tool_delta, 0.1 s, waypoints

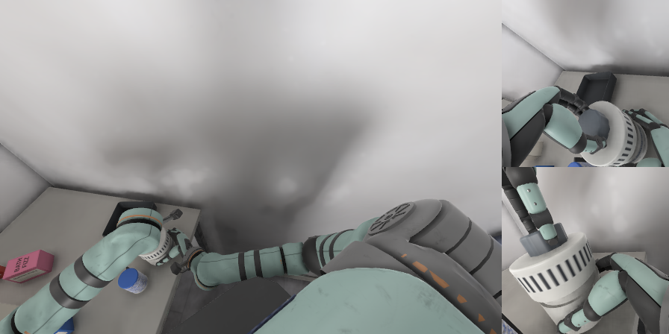R -264 632 218, -90 42 -8, -8 0 100, 81, tips 12 -9 104, 18 86 105, 4 85 107. L -278 538 216, 0 100 0, 84 0 -54, 39, tips 14 -10 104, 18 -62 105, 3 -62 105. Base. Camera 1460, 2 75 67, 100 -3 0

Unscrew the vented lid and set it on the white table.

R500501500500499500486t500546500i499476503m500479499 L501500495500500500486t500479496i499515496m500508497 B500500499
